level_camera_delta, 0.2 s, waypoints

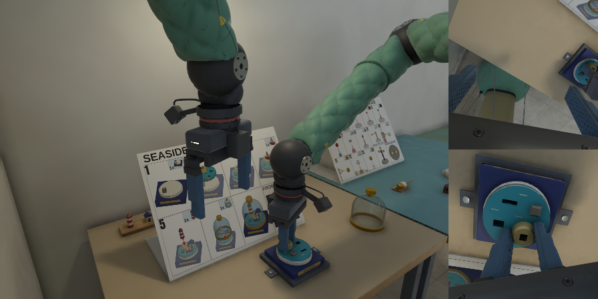R 133 433 586, 0 100 1, -57 0 -82, 27. L -10 229 440, 0 100 0, 63 0 78, 110. Camera 490, -1 32 95, 100 4 0

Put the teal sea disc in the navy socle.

R501503500500500500511 L500500501500500500500
